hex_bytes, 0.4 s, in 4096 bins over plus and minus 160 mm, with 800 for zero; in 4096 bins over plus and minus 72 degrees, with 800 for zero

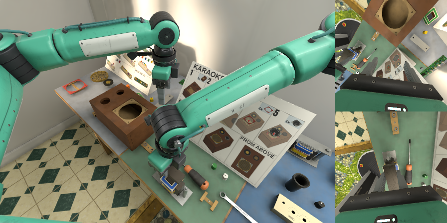R 3 483 212, -1 100 1, 68 0 74, 32. L -10 370 430, 0 100 0, 22 0 98, 76. Base. Camera 597, 0 73 68, 100 0 0

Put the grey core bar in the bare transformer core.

7F3803828800800800C818008008008008008004E0800800800
